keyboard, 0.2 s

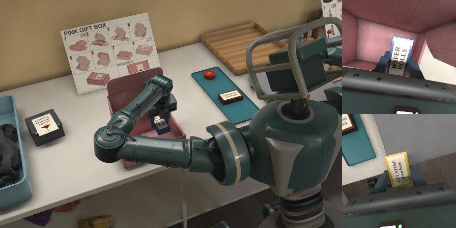R 465 901 1221, -7 97 25, 95 -1 31, 54. L -84 928 1093, -10 97 24, 92 0 40, 48. Base. Camera 1823, -3 63 77, 100 4 0

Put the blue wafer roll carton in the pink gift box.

R> x10 L> a1 f22 w1 x10
